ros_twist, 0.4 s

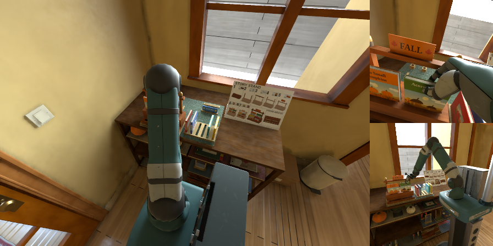R 324 -578 221, 49 -20 -85, -16 -98 14, 2, tips 16 35 124, 17 58 126, 7 45 62. Base. Head -70 47. Camera -32 98 843, 23 -64 -73, -94 -34 0

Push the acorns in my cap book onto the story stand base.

twist: {linear: {x: 0.000, y: -0.001, z: -0.003}, angular: {x: 0.00, y: 0.00, z: 0.00}}
gripper: {position: 0.006}
thumb: {thumb_x: -0.004, thumb_y: -0.039, thumb_z: 0.009}
index: {index_x: -0.005, index_y: 0.044, index_z: 0.013}
middle: {middle_x: 0.000, middle_y: 0.000, middle_z: 0.000}
cmd_vel: {linear: {x: 0.000, y: 0.000}, angular: {z: 0.000}}
head: {pan: 0.00, tilt: 0.00}
